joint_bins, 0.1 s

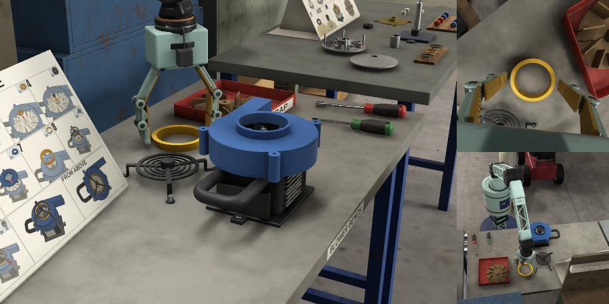R joints 21 55 80 1 45 47, 890 -324 26, 0 1 -100, -93 -37 0, 142. Torso joints 104. Base. Camera 817 1106 603, -3 -92 -40, -100 3 0

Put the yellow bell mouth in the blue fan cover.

128 128 128 128 128 128 205 128 128 128 128
